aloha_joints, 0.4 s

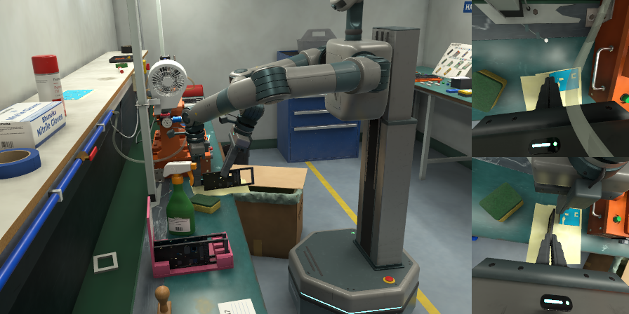R joints 82 -13 -96 79 60 -92 91, 596 202 67, 40 -10 -91, 2 -99 12, 5. L joints 94 28 -116 81 100 -63 55, 696 180 27, 2 -8 -100, 11 -99 8, 0. Torso joints 629. Base. Camera 710 1640 632, -10 -94 -33, -99 12 -3
[1.645, 0.492, -2.030, 1.409, 1.749, -1.091, 0.966, 0.00, 1.427, -0.232, -1.670, 1.380, 1.039, -1.610, 1.589, 0.04, 0.629, 0.000, 0.000, 0.000]

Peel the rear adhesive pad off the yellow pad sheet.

[1.612, 0.588, -1.911, 1.432, 1.870, -1.016, 0.845, 0.00, 1.423, -0.232, -1.671, 1.375, 1.041, -1.606, 1.585, 0.00, 0.631, 0.000, 0.000, 0.000]
